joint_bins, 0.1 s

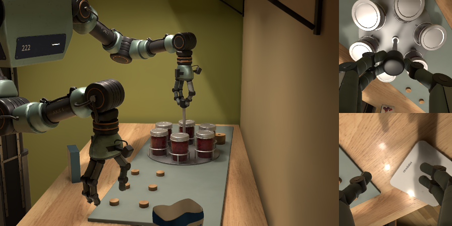R joints 28 7 83 7 -110 101, 552 -283 159, -1 0 -100, -21 -98 0, 78, tips 0 -48 145, 12 47 147, -12 47 146. L joints 3 58 107 60 -102 165, 419 460 225, 0 0 -100, 87 -49 -1, 23, tips 0 19 145, 12 -21 146, -12 -21 146. Torso joints 932. Base. Camera 1126 -1121 587, -43 87 -23, 90 44 -1

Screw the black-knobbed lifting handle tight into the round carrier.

128 128 128 128 128 128 158 128 128 128 128 128 128 128 128 128 129 125 127 125 127 127 17 128 128 128 128 128 128 128 128 128 128 128 128 128
